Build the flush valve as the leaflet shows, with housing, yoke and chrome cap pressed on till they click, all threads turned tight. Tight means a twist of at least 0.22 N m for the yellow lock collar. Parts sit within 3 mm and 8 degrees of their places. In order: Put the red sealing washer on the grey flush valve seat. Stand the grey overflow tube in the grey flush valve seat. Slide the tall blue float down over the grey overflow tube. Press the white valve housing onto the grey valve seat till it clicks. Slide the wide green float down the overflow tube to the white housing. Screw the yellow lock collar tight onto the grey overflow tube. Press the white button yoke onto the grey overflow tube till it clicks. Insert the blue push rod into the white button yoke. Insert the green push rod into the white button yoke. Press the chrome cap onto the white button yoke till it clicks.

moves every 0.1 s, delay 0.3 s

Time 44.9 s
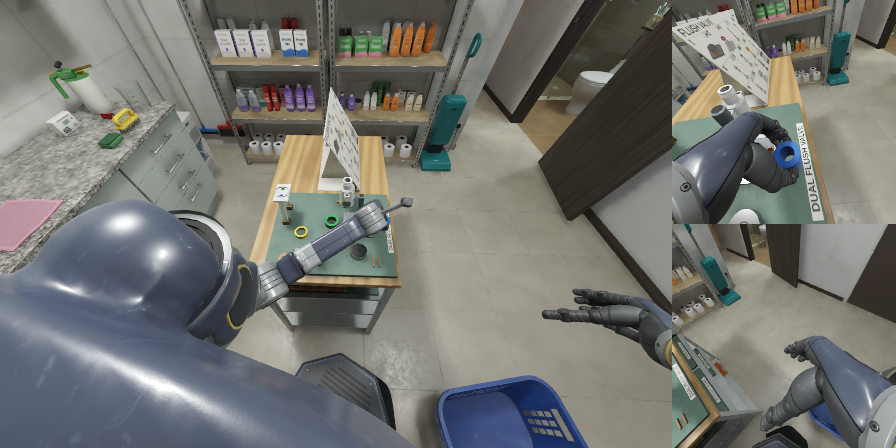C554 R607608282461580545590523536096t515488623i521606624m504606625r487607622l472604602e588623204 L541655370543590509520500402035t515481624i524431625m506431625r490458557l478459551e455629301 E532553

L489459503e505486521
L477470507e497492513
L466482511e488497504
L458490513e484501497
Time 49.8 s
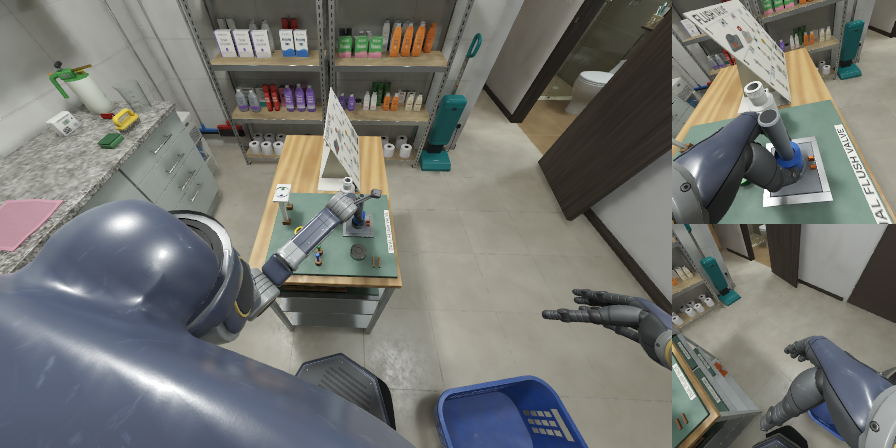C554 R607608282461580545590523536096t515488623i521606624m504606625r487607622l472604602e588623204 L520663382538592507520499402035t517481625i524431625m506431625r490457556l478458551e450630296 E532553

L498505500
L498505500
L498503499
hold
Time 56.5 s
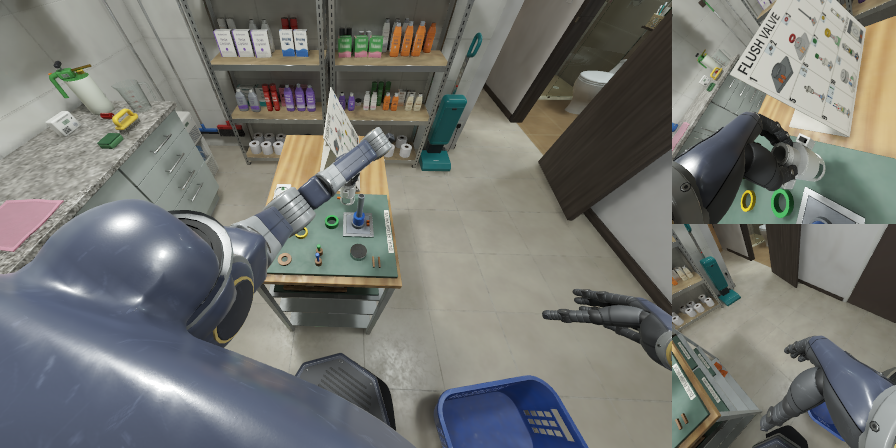C554 R607608282461580545590523536096t515488623i521606624m504606625r487607622l472604602e588623203 L511642408500600500561500421026t515476624i525436625m505435625r490458556l478458551e469602332 E532553

L500485493500518500500
L500485493500517500500
L501485493499517499500
L501485494500518499500
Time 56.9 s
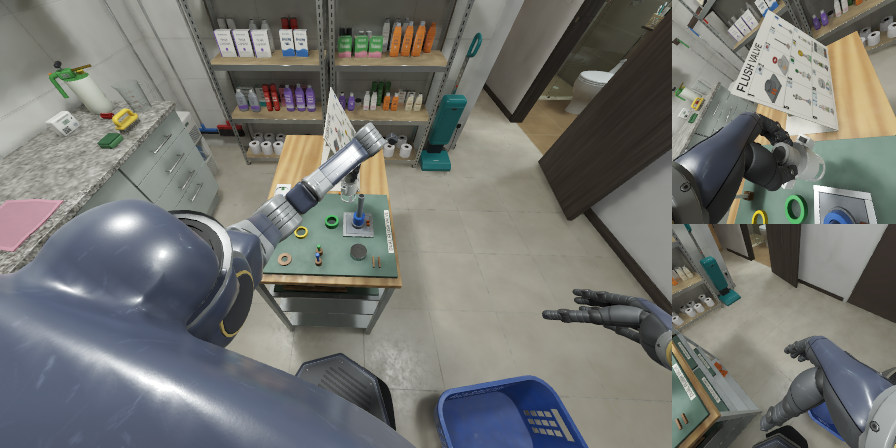C554 R607608282461580545590523536096t515488623i521606624m504606625r487607622l472604602e588623203 L512636405500600500540500408026t515476624i525436625m505435625r490458556l478458551e464605330 E532553

L500485494500518500500
L500485493500518500500
L500484494500518500500e492494504
L500485494500517500500e492493505
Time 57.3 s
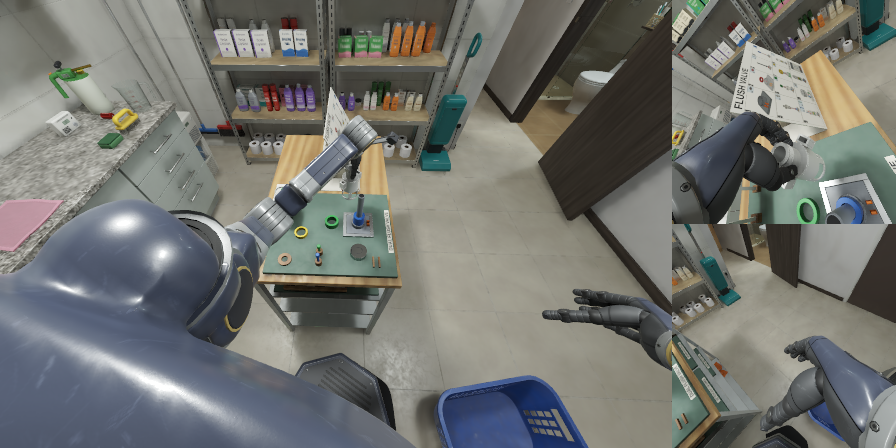C554 R607608282461580545590523536096t515488623i521606624m504606625r487607622l472604602e588623203 L513628402500600500510500400026t515476624i525436625m505435625r490458556l478458551e457606329 E532553

L500485493500517499500
L501485493499518499500
L500485494500518500500
L500485494500518500500
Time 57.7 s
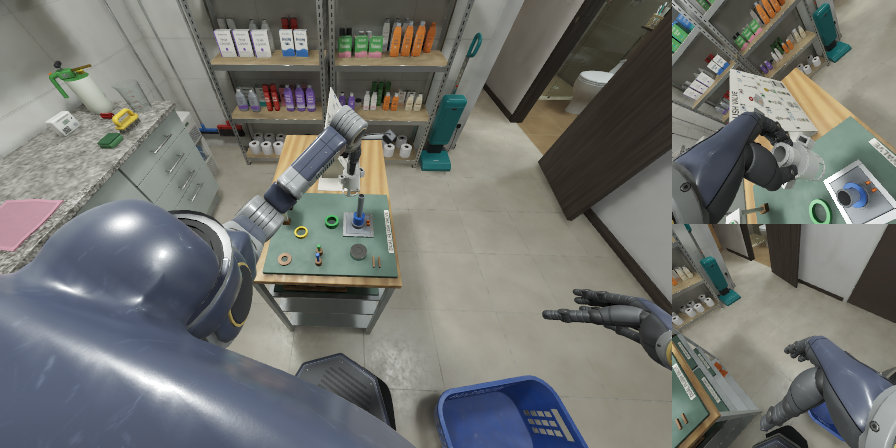C554 R607608282461580545590523536096t515488623i521606624m504606625r487607622l472604602e588623203 L514622400500600500486500401026t515476624i525436625m505435625r490458556l478458551e453605330 E532553

L500484493500517500500
L501484493500517500500
L501484493499518499500
L501479491499518499500
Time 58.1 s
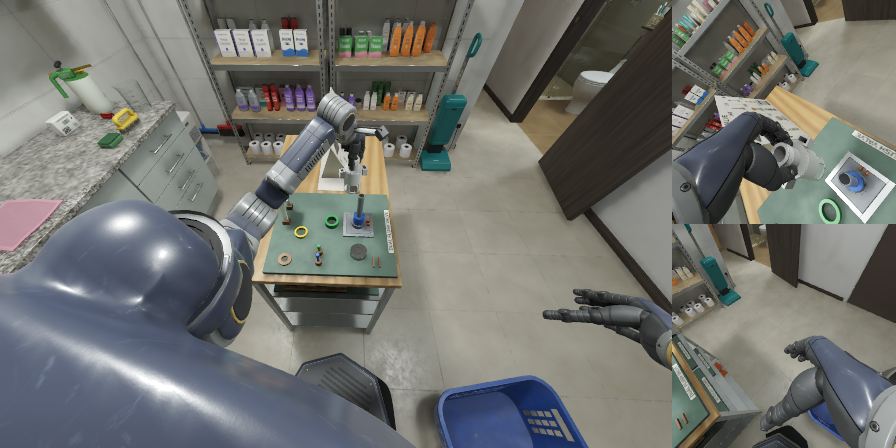C554 R607608282461580545590523536096t515488623i521606624m504606625r487607622l472604602e588623204 L515616397500600500459500409026t515476624i525436625m505435625r490458556l478458551e449604330 E532553

L501473489500517500500
L502468486500517500500e502479512
L504464485500518500500e503476513
L504463485500518500500i496519493r500499500
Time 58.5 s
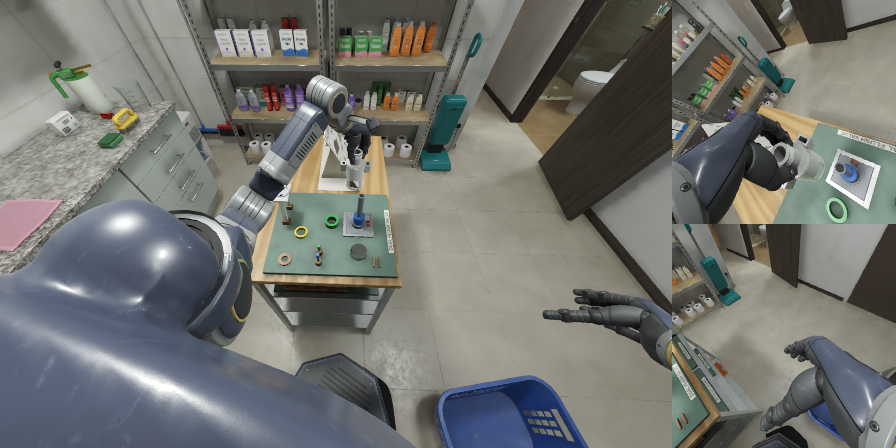C554 R607608282461580545590523536096t515488623i521606624m504606625r487607622l472604602e588623203 L516605393500600500433500425026t515476624i525436625m505435625r490458556l478458551e448598333 E532553

L504463484499518500500
L503462484499518500500
L503463485500517499500
L503470487500517499500
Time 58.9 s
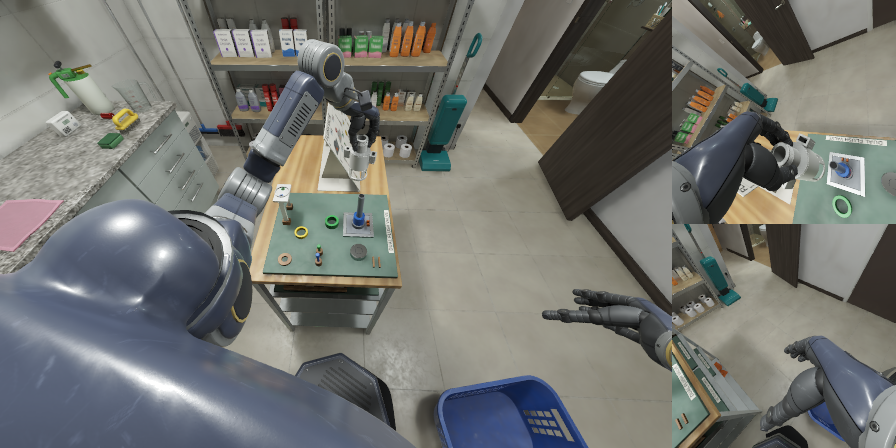C554 R607608282461580545590523536096t515488623i521606624m504606625r487607622l472604602e588623203 L519591387500600500417500444026t515476624i525436625m505435625r490457556l478458551e448591337 E532553

L502479489500518500500
L500495492499518500500
L499510496499517500500
L498519499500517500500
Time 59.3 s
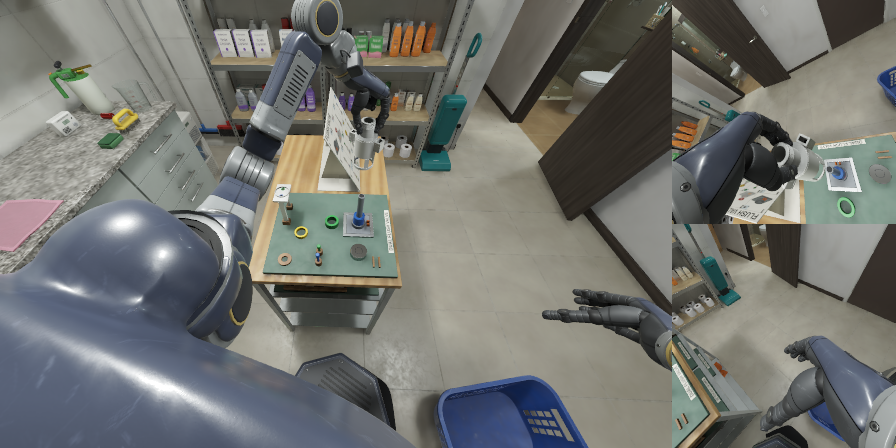C554 R607608282461580545590523536096t515488623i521606624m504606625r487607622l472604602e588623203 L521576381500600500405500468026t515476624i525436625m505435625r490457556l478458551e451581342 E532553

L498523499500518499500
L498524499500518499500e505505499
L498523499500518500500e506502500
L498523499500517500500e508502500
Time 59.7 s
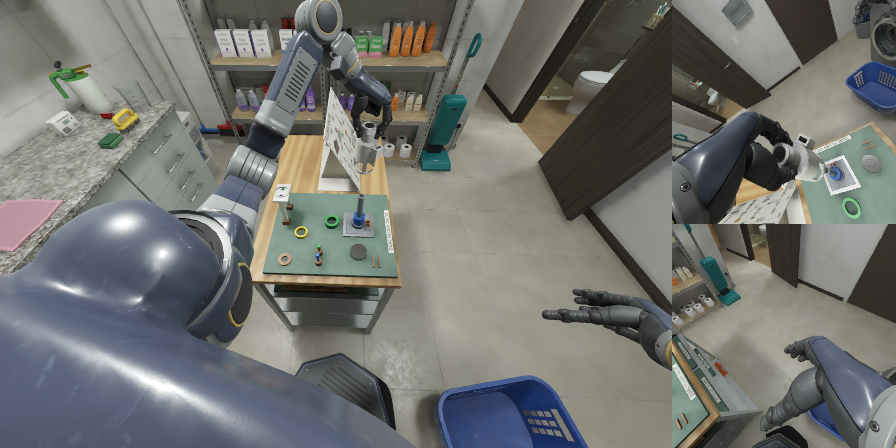C554 R607608282461580545590523536096t515488623i521606624m504606625r487607622l472604602e588623203 L521581380500600500400500495026t515476624i525436625m505435625r490457556l478458551e453581342 E532553

L499524499500517500500
L498523499500518500500
L498523499500518500500
L498523499500517500500
